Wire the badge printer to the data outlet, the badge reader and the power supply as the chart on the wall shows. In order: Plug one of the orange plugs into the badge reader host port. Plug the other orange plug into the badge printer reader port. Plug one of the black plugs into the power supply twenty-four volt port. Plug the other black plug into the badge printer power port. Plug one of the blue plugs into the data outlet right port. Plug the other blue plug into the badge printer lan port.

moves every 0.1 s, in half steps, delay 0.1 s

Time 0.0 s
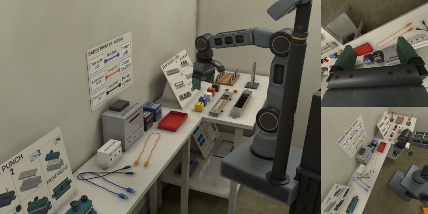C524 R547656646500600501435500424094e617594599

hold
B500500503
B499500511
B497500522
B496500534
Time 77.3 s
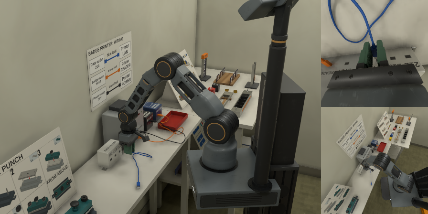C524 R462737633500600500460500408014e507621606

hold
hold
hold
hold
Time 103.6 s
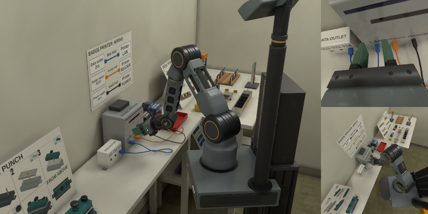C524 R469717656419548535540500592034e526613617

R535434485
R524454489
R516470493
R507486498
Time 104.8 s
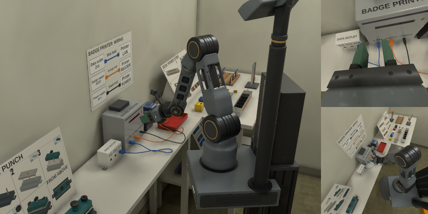C524 R478701652419547535540500592034e540601604

hold
hold
hold
hold
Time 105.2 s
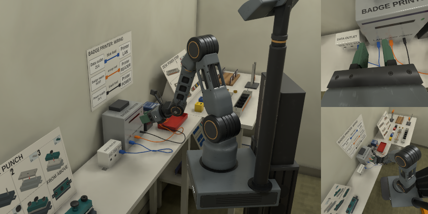C524 R478701653419547535540500592034e540601604

done
